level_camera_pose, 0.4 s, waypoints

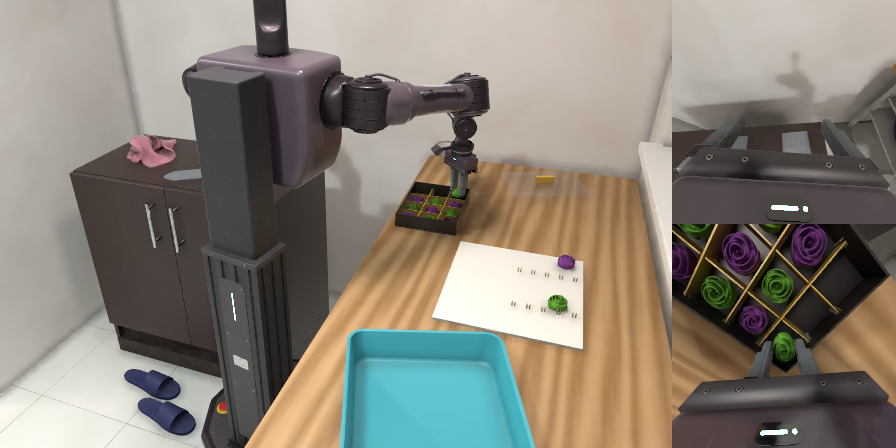R 368 758 1595, 0 100 0, -40 0 91, 33. L -175 576 1886, 22 66 72, 88 18 -44, 110. Base. Camera 809, -1 48 88, 100 2 0
R592689649500600500460500591033 L456644722522566572588518456110 B500500500

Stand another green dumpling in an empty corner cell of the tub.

R592691649500600500460500591031
